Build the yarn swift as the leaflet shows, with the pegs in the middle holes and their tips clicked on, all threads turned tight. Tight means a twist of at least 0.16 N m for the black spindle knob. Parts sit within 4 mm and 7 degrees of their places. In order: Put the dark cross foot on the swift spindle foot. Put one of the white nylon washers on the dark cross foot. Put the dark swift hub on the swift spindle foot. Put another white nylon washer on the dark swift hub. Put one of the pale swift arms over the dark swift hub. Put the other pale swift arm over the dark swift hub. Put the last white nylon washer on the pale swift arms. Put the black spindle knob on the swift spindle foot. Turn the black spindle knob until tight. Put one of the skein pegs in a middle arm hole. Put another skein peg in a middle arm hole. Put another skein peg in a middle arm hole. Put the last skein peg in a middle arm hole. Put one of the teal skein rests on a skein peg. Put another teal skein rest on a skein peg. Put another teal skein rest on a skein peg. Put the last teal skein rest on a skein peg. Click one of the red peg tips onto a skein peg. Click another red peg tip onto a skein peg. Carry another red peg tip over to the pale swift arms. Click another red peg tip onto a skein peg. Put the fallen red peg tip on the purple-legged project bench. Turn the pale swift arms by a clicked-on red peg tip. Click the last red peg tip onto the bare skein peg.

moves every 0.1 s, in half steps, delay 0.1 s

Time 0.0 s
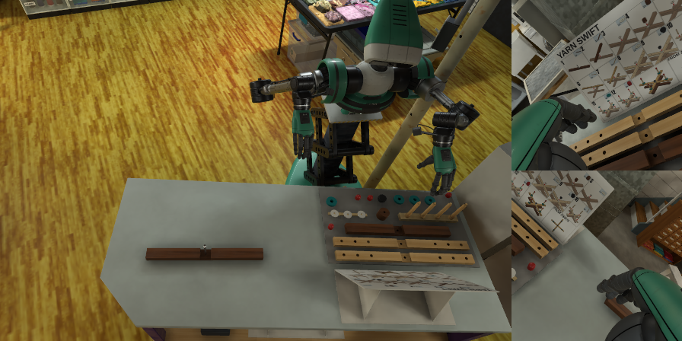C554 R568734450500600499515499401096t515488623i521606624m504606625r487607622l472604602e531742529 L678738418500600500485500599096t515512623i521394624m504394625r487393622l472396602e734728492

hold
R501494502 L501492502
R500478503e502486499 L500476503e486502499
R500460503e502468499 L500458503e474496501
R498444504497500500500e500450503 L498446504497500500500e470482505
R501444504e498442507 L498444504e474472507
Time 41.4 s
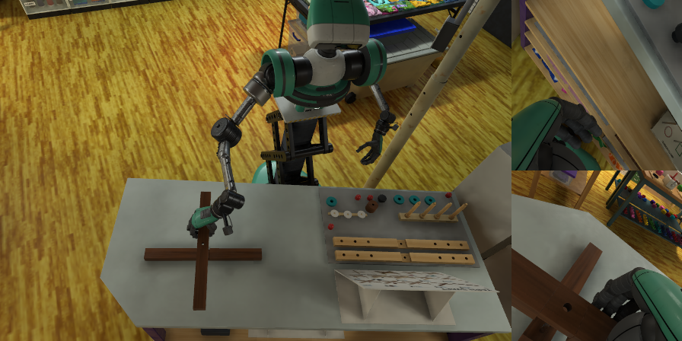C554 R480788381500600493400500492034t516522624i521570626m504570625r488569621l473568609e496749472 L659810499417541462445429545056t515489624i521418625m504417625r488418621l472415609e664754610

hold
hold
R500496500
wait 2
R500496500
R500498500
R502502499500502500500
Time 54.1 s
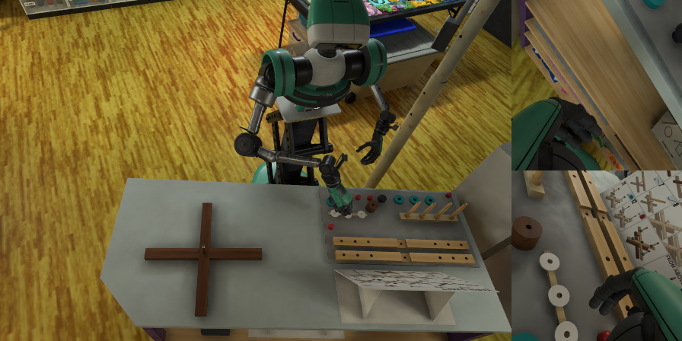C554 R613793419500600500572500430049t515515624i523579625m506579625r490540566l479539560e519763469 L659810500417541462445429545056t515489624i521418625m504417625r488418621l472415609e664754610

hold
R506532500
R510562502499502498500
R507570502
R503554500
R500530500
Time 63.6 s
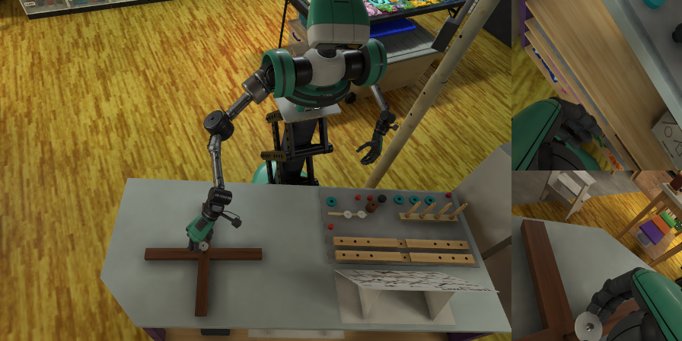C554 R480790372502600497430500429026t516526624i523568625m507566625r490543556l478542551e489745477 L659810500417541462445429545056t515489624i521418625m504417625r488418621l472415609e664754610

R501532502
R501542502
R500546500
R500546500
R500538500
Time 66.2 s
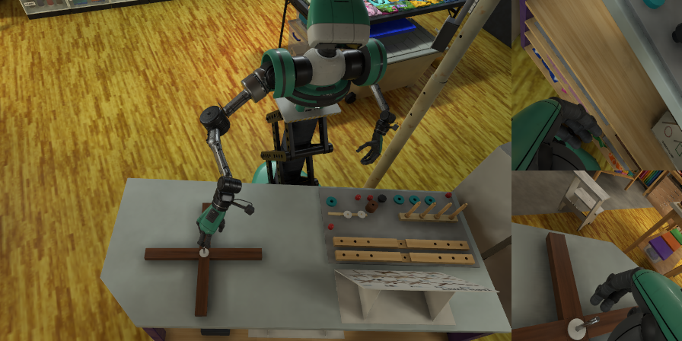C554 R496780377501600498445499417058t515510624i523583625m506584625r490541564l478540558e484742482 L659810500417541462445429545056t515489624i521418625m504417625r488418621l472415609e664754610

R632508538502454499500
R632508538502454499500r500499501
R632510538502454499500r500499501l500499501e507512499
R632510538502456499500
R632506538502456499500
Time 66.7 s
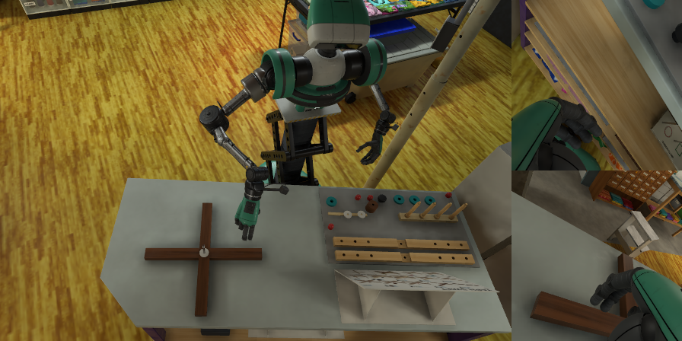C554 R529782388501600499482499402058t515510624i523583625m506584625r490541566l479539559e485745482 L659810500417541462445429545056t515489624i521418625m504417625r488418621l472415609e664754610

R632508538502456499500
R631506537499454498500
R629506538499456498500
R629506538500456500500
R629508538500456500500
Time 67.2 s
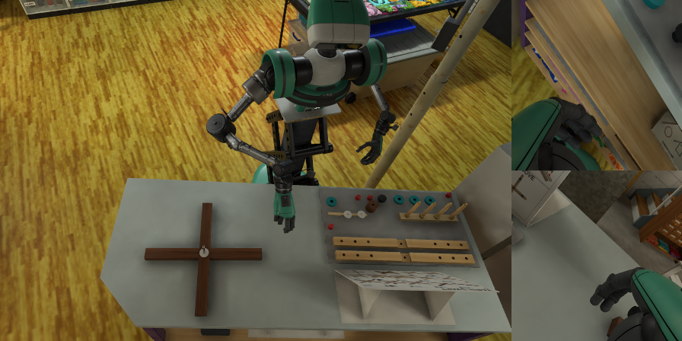C554 R559784397501600499517499401058t515510624i523583625m506584625r490540566l478539560e492752479 L659810500417541462445429545056t515489624i521418625m504417625r488418621l472415609e664754610

R632506538500454500500
R631506540502456499500
R629506538502456499500
R629508538499456498500e569514466
R629506538499456498500
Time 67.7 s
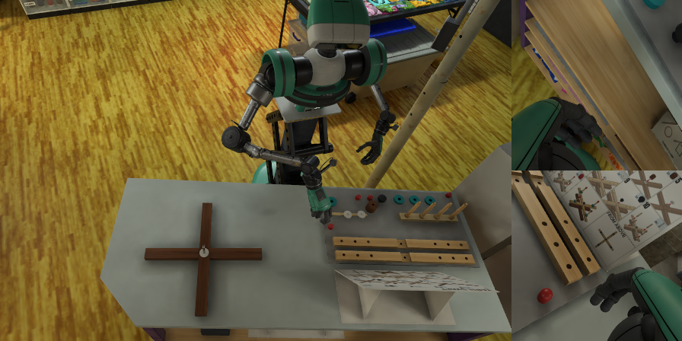C554 R595786409500600500557500418058t515511624i523583625m506584625r490540566l478539560e512759469 L659810500417541462445429545056t515489624i521418625m504417625r488418621l472415609e664754610

R629506538500456500500
R629506538500456500500
R629506538499456498500
R629506538500456497500
R627506538499456498500
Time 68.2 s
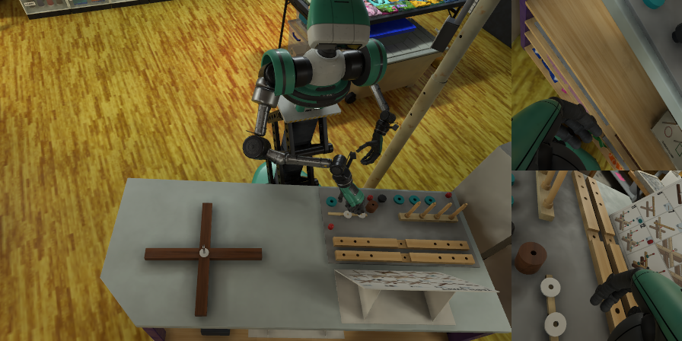C554 R629787419500600500584500446058t515511624i523583625m506584625r490540566l478539560e535760463 L659810500417541462445429545056t515489624i521418625m504417625r488418621l472415609e664754610

R622506536500458500500
R604506531500466500500
R575504522500476497500
R542502511500486497500
R517500504
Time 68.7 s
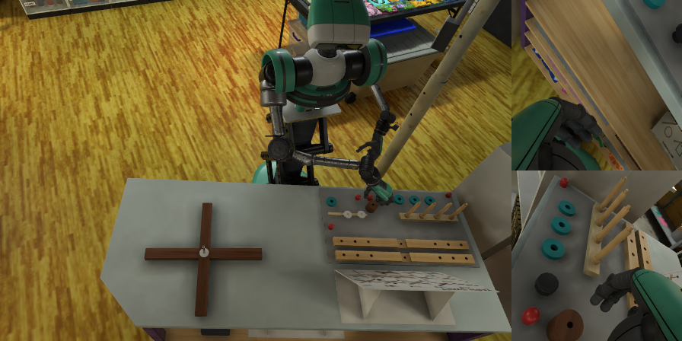C554 R653789427500600500596500472058t515511624i523583625m506584625r490540566l478539560e553757462 L660810500417541462445429545056t515489624i521418625m504417625r488418621l472415609e664754610

R503500500500498500500
hold
hold
R497522500
R496544501
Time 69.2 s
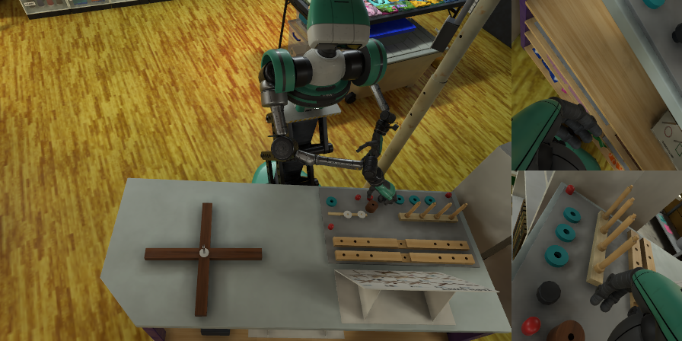C554 R656789428500600500597500475058t515511624i523583625m506584625r490540566l478539560e555757462 L659810500417541462445429545056t515489624i521418625m504417625r488418621l472415609e664754610

R496564501500502500500
R498568501
R498560501
R498540501
R500518500
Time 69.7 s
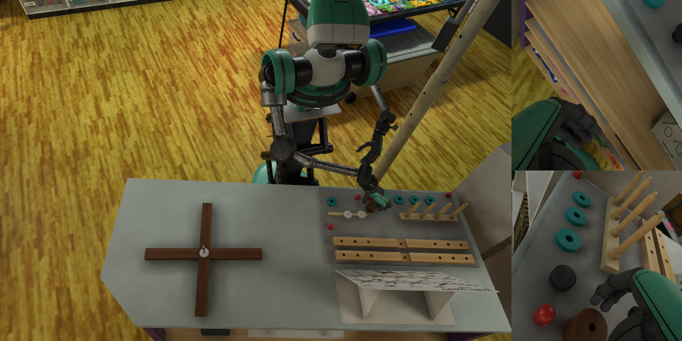C554 R655804428500600500597500474058t515511624i523583625m506584625r490540566l478539560e554761466 L659810500417541462445429545056t515489624i521418625m504417625r488418621l472415609e664754610

hold
R500500500
hold
Rt500503500i500497500m500498500
R500498500t500506500i500495500m500496500
Rm500495500
Rt500505500i500495500m500495500
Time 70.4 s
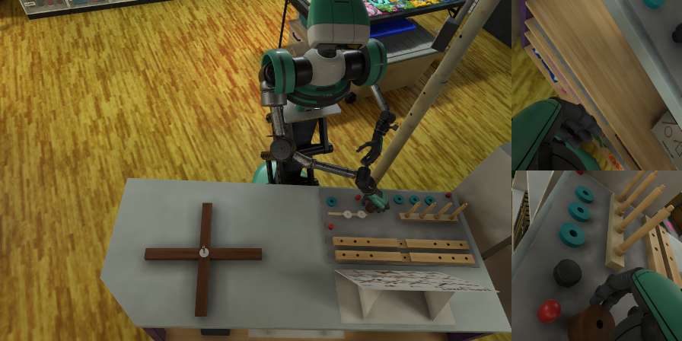C554 R655806428500600500597500474050t515515624i523579625m506580625r490540566l478539560e554761466 L659810500417541462445429545056t515489624i521418625m504417625r488418621l472415609e664754610

Rt500504500i500495500m500496500
Ri500495500m500496500
Rt500503500i500495500m500496500
Rt500503500i500495500m500496500
Rt500504500i500495500m500496500
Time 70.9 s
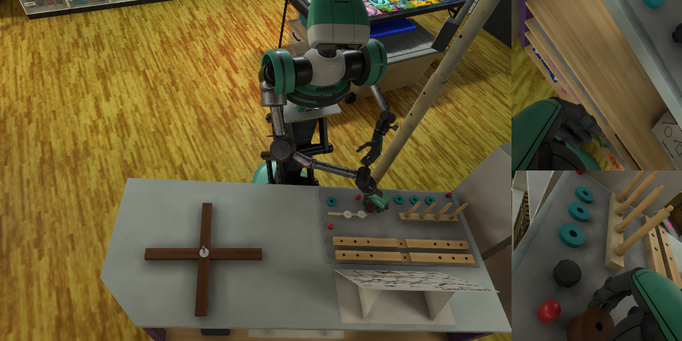C554 R655806428500600500597500474040t515519624i523573625m506574625r490540566l478539560e554761466 L659810500417541462445429545056t515489624i521418625m504417625r488418621l472415609e664754610

Rt500499500i500501500m500496500
Rm500496501
Rt500503499i500497499m500499500
Rt501512498i500493499m500498499r500500498l501501498
R500496500t501514498i500492499m500497498r500500497
R500488500t501511499i499495500l501501497
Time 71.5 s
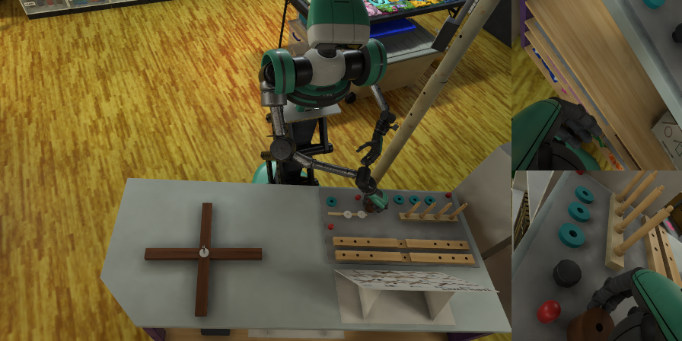C554 R655805428500600500597500474036t515520624i524571625m506572625r490540564l479539558e554761466 L659810500417541462445429545056t515489624i521418625m504417625r488418621l472415609e664754610

R496462498499502498500t501512499i499494499m500495499r500500497
R482440495499506498500t501513497i499492498m500494498r500500497l501500498
R440444481500520500500t501513497l500500498e444492485
R399462469501534502500t501516497i499490498m500492498r500500497l500500498
R373478462501542502500t501518496m499491498l500500498
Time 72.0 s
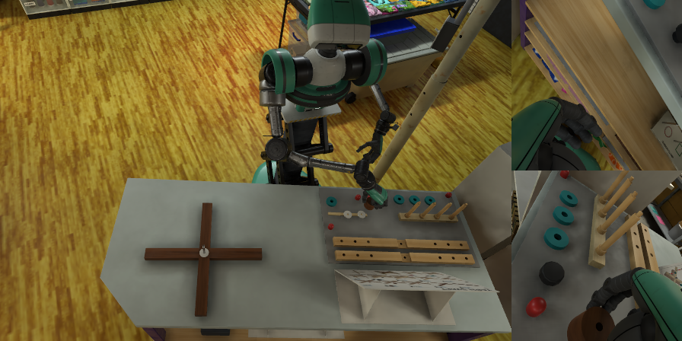C554 R644795424500600499592499462035t515521624i524571625m507571625r490540561l479540555e544760463 L660810500417541462445429545056t515489624i521418625m504417625r488418621l472415609e664754610

R369484463500544500500t502520496i498489498r500501497l500501498
R371486462500544500500t502521495m499490497r500501497l500501498
R371486462501544502500l500501498
R369486460501544502500i499489497r500501498l500501498
R369486460501544502500
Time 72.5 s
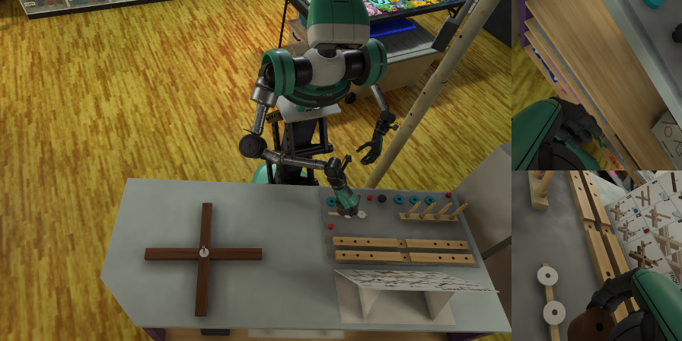C554 R612790414501600499571499430035t515521624i524570626m505571625r490541557l478541552e519761468 L659810500417541462445429545056t515489624i521418625m504417625r488418621l472415609e664754610

R369486460501544502500
R371486462501544502500r499502499
R371486462501544502500
R372486461501544502500
R372484461500544500500
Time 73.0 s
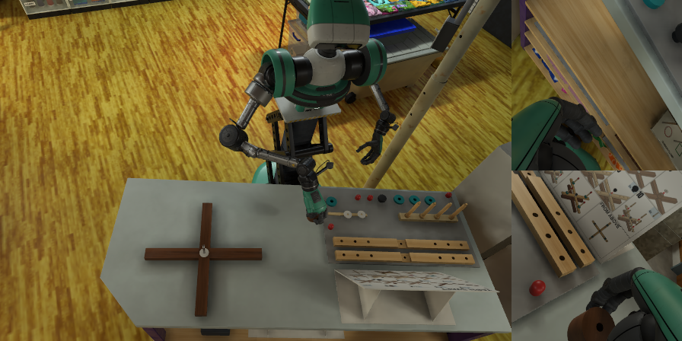C554 R582787405501600500543499410034t515521624i524570625m505571625r490543556l478542551e504758473 L659810500417541462445429545056t515489624i521418625m504417625r488418621l472415609e664754610

R371484462500546500500e443464523
R371484462501544502500
R372484461500544503500
R372486461500544503500
R372486461500544500500
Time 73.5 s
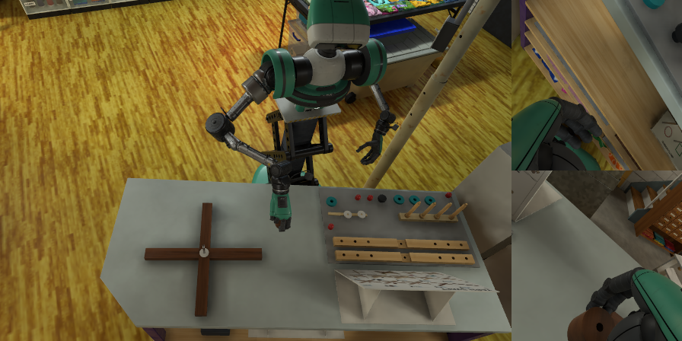C554 R546783393500600500501500400034t515521624i524570625m505571625r489543556l478542551e488748480 L659810500417541462445429545056t515489624i521418625m504417625r488418621l472415609e664754610

R371484462500544500500
R371484462500544500500
R371484462500544503500
R372484461500544503500
R372484461500544503500
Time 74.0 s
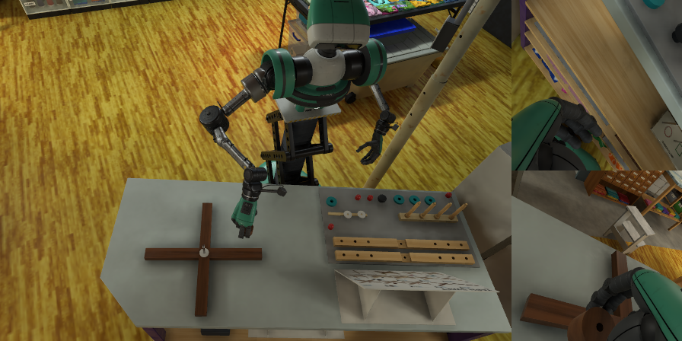C554 R513779382501600500463500407034t515521624i524570625m505571625r489543556l478542551e484743482 L659810500417541462445429545056t515489624i521418625m504417625r488418621l472415609e664754610

R373484462500544500500
R378484464500542500500e510488475
R386486464500540503500e516486470
R411488472500530503500
R443492481498520501500
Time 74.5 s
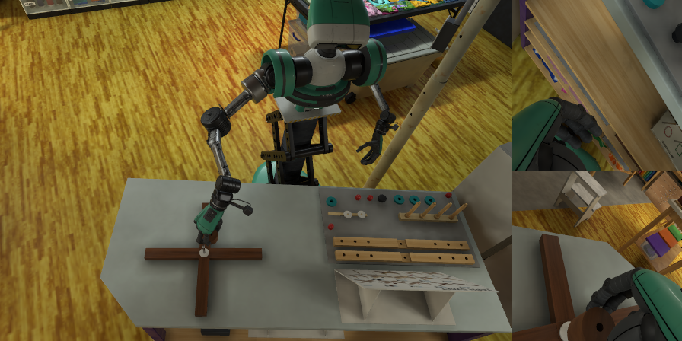C554 R485776374501600500434501424034t515521624i524570625m505571625r489543556l478542551e486741477 L659810500417541462445429545056t515489624i521418625m504417625r488418621l472415609e664754610

R474496491498510501500
hold
hold
hold
R500518497498500501500
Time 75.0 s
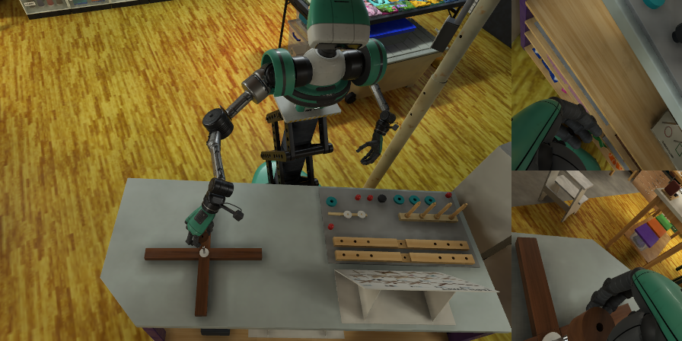C554 R480775372501600499430500429034t515521624i524570625m505571625r489543556l478542551e488740474 L659810500417541462445429545056t515489624i521418625m504417625r488418621l472415609e664754610

R502534496
R503538497
R502528499i497489497m501490496
R500516500
hold
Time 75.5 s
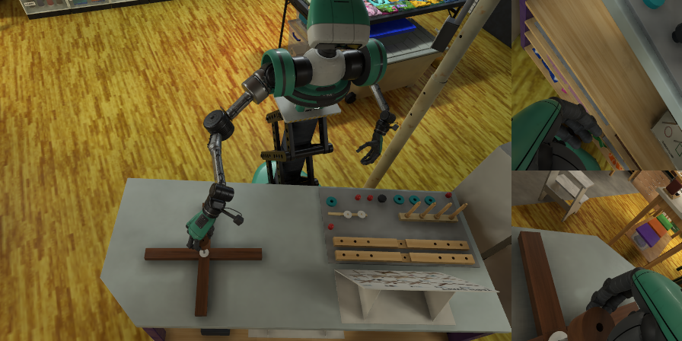C554 R480782371500600499430499429034t515521624i524570625m506570625r489543556l478542551e489742475 L659810499417541462445429545056t515489624i521418625m504417625r488418621l472415609e664754610

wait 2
R500500500499500498500
R500502500
R500504500499500498500
R500506500
R501510502
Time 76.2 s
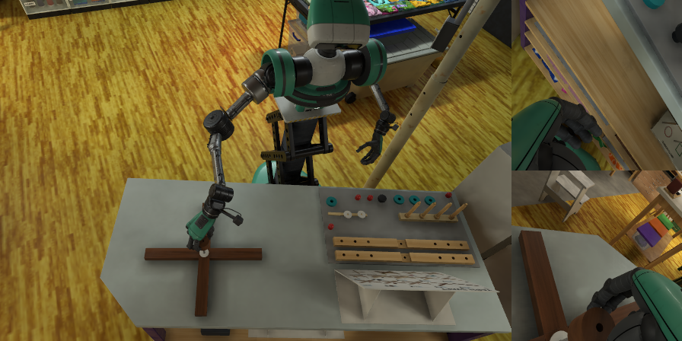C554 R480783371501600498430499429035t515521624i523570625m506570625r489543556l478542551e489743475 L659810500417541462445429545056t515489624i521418625m504417625r488418621l472415609e664754610

R501510502
R500510500
R500508500
R500508500
hold
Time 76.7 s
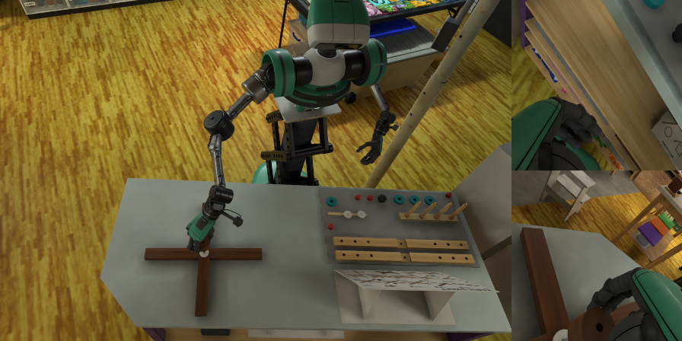C554 R480786371501600498430500429035t515521624i523570625m506570625r489543556l478542551e489743475 L659810500417541462445429545056t515489624i521418625m504417625r488418621l472415609e664754610

hold
hold
R500510500
R500522500
R500538500
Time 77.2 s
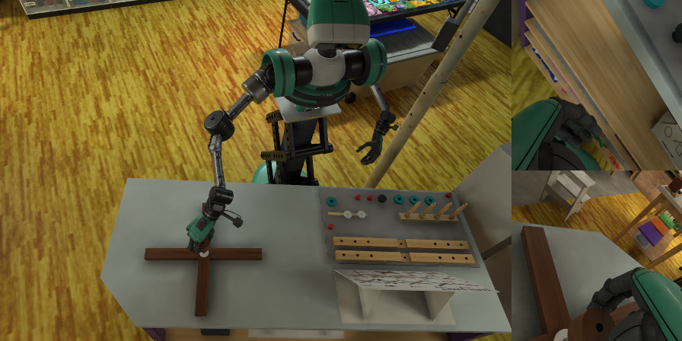C554 R480788371501600498430499429035t515521624i523570625m506570625r489543556l478542551e490744475 L659810500417541462445429545056t515489624i521418625m504417625r488418621l472415609e664754610

R500544500
R501546502
R500542500497500500500
R500532500
R500522500
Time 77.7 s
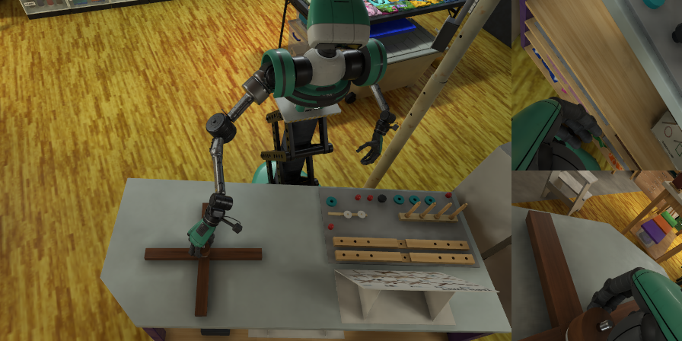C554 R480799371502600497430499429035t515521624i523570625m506570625r489543556l478542551e491748476 L659810499417541462445429545056t515489624i521418625m504417625r488418621l472415609e664754610

hold
hold
hold
R500500500
hold
Rt501511498i499494499m500495499
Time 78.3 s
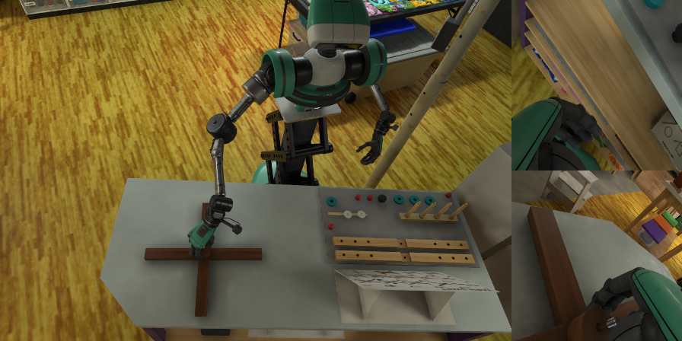C554 R480800371502600497430499429035t515521624i523570625m506570625r489543556l478542551e492748476 L659810500417541462445429545056t515489624i521418625m504417625r488418621l472415609e664754610

R500498500t501500500i500500501m500499500
R500496500t500499500i500501500m500501500
Rt500499500i500502500m500502500
Rt500499500m500502500
R500496500t500498500i500503500m500503500
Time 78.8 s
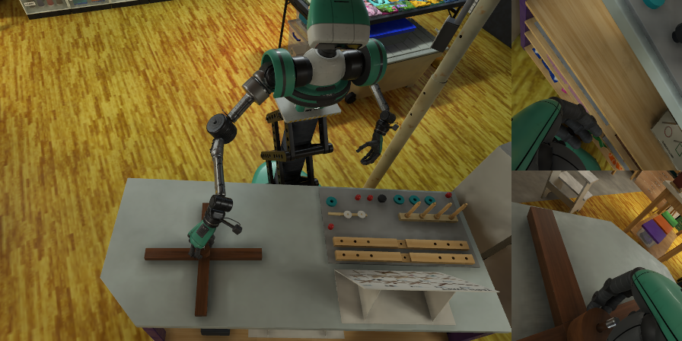C554 R480800371502600497430499429039t515518624i523572626m506573625r489543556l478542551e492748476 L659810500417541462445429545056t515489624i521418625m504417625r488418621l472415609e664754610

R500476500t500492500i500509500m500508500r500498504l500499503
R500446500i500510500m500509500r500499503
R508418501500498500500r500498507l501498506
R525400502500494500500t500498500r500500504l501499503
R557416501501484502500r500500504l500500503
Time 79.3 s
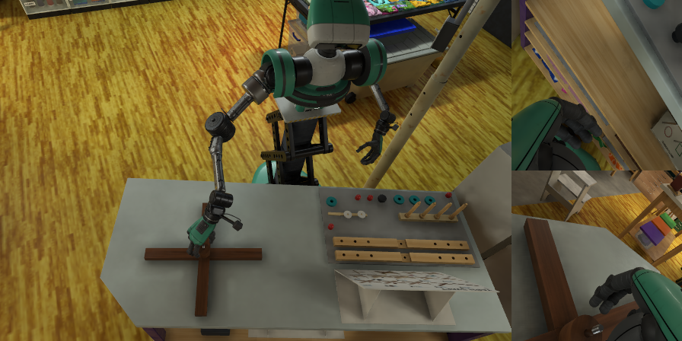C554 R481791371501600497430499429056t515511624i523582626m506581625r490542559l478540554e490745476 L659810499417541462445429545056t515489624i521418625m504417625r488418621l472415609e664754610

R598462502503474500500r500500502l500500502e500494497
R625498502503466500500r500500502
R635512502502464499500r500500502
R636512503502464499500l501500501
R636510503500464500500r500499501
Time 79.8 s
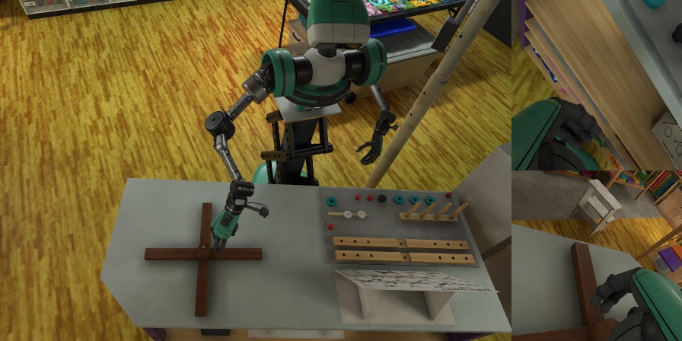C554 R508781372501600498450499413057t515511624i523583626m506582625r490541564l478540558e492746474 L659810500417541462445429545056t515489624i521418625m504417625r488418621l472415609e664754610

R634510507500464500500l501500501
R632512511500462500500r500499501
R632510517500462500500
R633510524502462499500e531516486
R631510531502462499500
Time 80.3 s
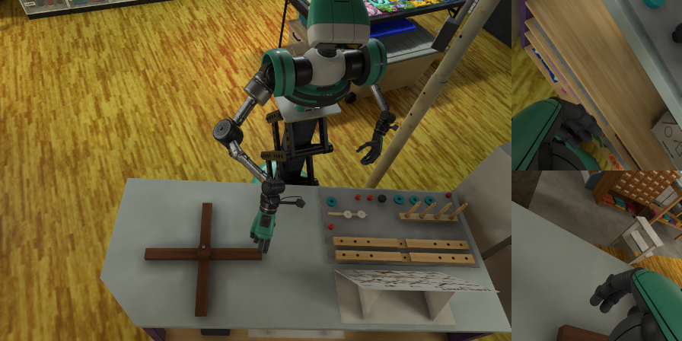C554 R539784375501600498478499402057t515511624i523583626m506582625r490540566l479540559e499751472 L659810499417541462445429545056t515489624i521418625m504417625r488418621l472415609e664754610

R627512538500460500500
R626512544500460500500
R624512548500460500500
R623510552502460499500
R621512556502460499500
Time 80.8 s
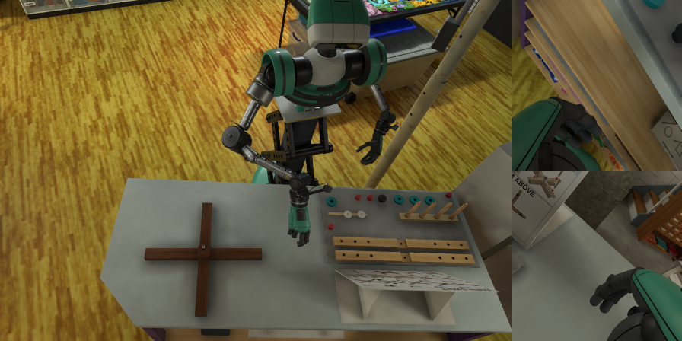C554 R572787386500600499513499401057t515511624i523583626m506582625r490540566l479540559e508756469 L659810500417541462445429545056t515489624i521418625m504417625r488418621l472415609e664754610

R619510560500462500500e540514488
R619510563500462500500e543512489
R618510564500460500500e547512490
R615512567500460500500e552514492
R610512568500462500500e553512493
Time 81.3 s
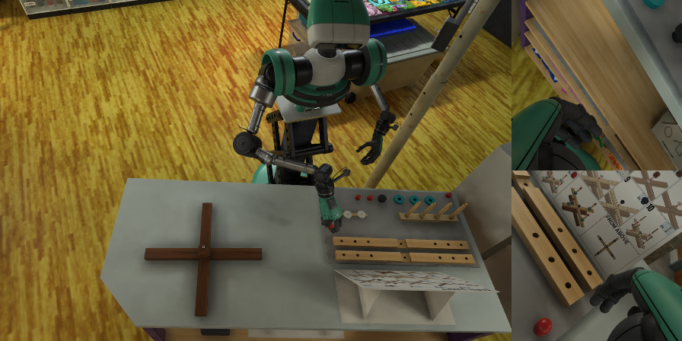C554 R602790402500600500546500411057t515511624i523583626m506582625r490540566l479540559e519760467 L659810500417541462445429545056t515489624i521418625m504417625r488418621l472415609e664754610

R608510568502464499500e554512492
R590508557502468499500
R564506542500476500500
R537502524500486500500
R515502511
